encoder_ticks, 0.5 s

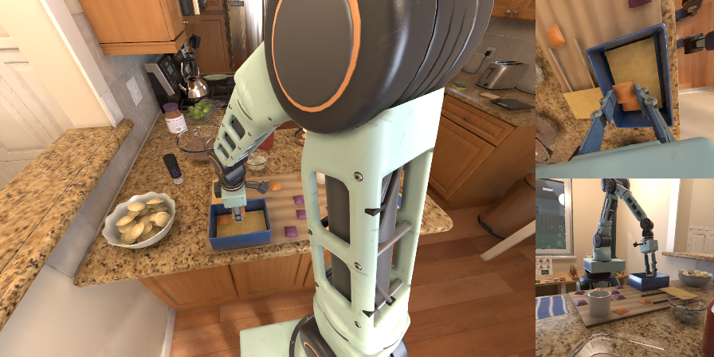R joints -22 13 2 127 -12 29 124, 430 152 1013, 23 0 -97, -97 -1 -23, 42. Torso joints 411. Base. Camera 2 122 1552, 72 -12 -68, -16 -99 0
1797,2194,2075,3488,1911,2376,3458,42,411,0,0,2048

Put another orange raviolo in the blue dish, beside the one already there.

1811,2255,2087,3491,1859,2312,3506,40,412,0,0,2048
